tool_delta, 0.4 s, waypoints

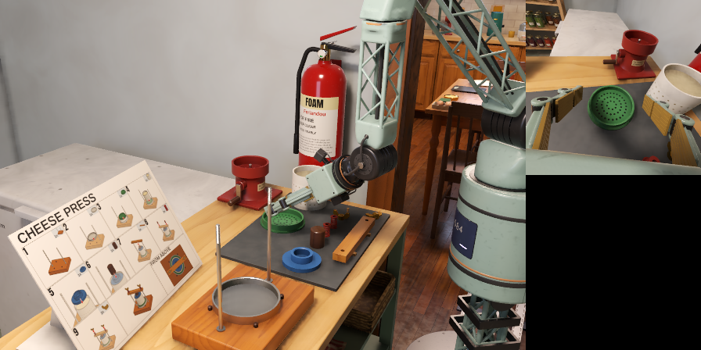R 76 630 1341, -56 61 57, 71 0 70, 138. Base. Camera 1582, 0 38 93, 100 -1 0

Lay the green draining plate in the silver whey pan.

R485501530500500500500 B500500500
